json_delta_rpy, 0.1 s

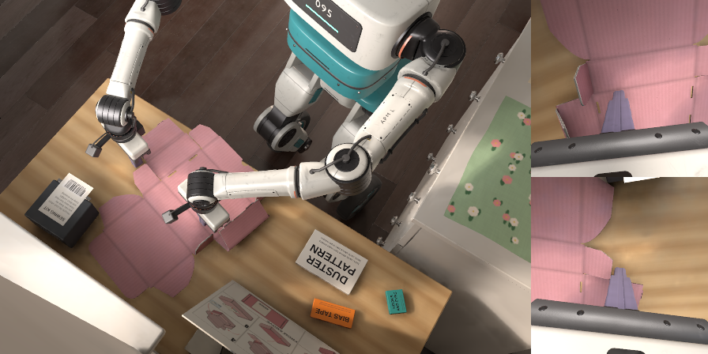R 602 -167 23, 0 0 -100, -1 -100 0, 0. L 574 71 15, 0 -8 -100, -1 -100 8, 0. Base. Camera 786 476 1338, -28 -27 -92, -73 68 2

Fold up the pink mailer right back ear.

{"right": {"position": {"x": 0.0, "y": 3.8, "z": -0.6}, "rotation": {"roll": 0.2, "pitch": 0.1, "yaw": 0.0}}}
